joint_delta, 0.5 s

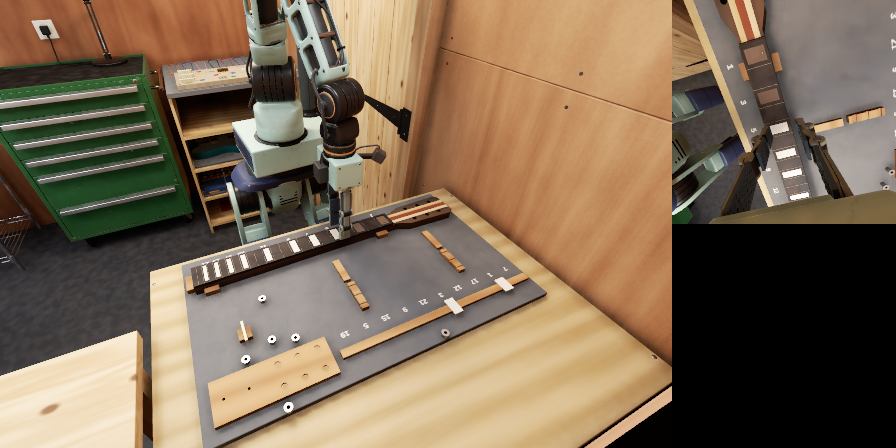R joints 23 18 28 135 -17 30 -69, 362 10 79, 0 0 -100, 100 -6 0, 43. Torso joints 396. Base. Camera 879 -261 561, -69 35 -64, 46 89 -1

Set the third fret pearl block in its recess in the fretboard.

R416606486307475600557500 B500500500
